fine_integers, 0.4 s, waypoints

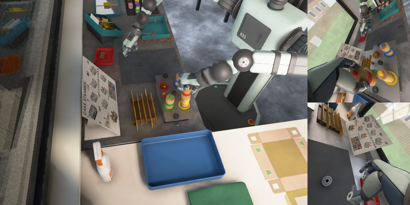R 557 -379 75, 6 -1 -100, 96 27 6, 25, tips 13 13 91, 13 66 91, 6 36 62, -8 34 55. L 538 64 231, 1 0 -100, -47 88 0, 28, tips 13 -18 104, 20 -59 105, 5 -58 105, -9 -36 47. Base. Camera 968 436 929, -33 -46 -82, -84 54 4
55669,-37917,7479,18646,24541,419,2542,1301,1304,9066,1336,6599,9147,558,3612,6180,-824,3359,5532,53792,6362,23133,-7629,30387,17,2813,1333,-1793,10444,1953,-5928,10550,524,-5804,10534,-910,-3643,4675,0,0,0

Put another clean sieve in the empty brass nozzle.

52316,-34541,2827,15847,27193,-95,2535,1286,1289,9106,1324,6616,9114,559,3663,6132,-827,3369,5484,53826,6375,23122,-7633,30388,3,1291,1646,-4632,9520,1741,-4136,9960,513,-4707,10156,-913,-3651,4677,1,-2,0
